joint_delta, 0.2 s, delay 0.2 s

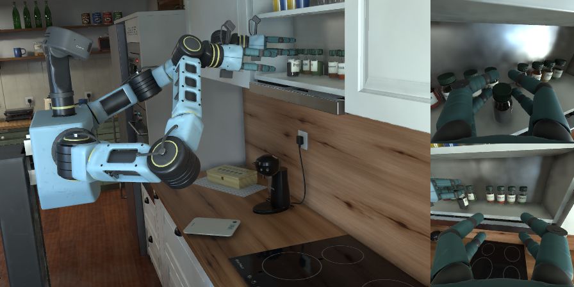R joints 86 48 -38 112 -133 78 -50, 579 -211 1604, 97 15 -17, 15 -99 0, 59, tips 19 -38 131, 19 38 131, -19 37 131, -19 -37 131. L joints 113 5 -82 43 -122 37 -52, 761 0 1630, 95 -31 -9, -31 -95 0, 13, tips 19 17 130, 19 -13 128, -19 -24 131, -19 24 131. Torso joints 925. Camera 73 -1415 1687, 28 93 -22, 95 -30 -6

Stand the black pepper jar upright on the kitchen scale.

R500500500500500500500501t500499500i500501500m500499500r500501500 L502499501498501501498513t500504501i500491503m500506500r500496500
